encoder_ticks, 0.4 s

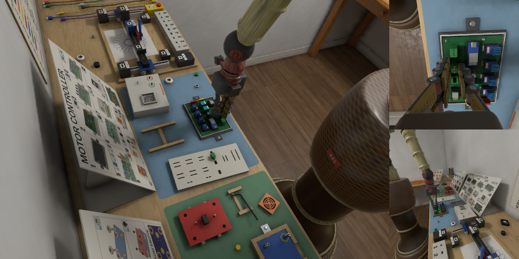R joints 32 34 30 97 0 17 -130, 469 -275 40, 1 0 -100, 99 13 1, 14. Torso joints 378. Base. Camera 788 252 755, -24 -54 -81, -96 28 10
2414,2440,2394,3157,2052,2242,567,14,378,0,0,2048

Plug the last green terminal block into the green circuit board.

2414,2440,2394,3158,2053,2241,566,26,378,0,0,2048
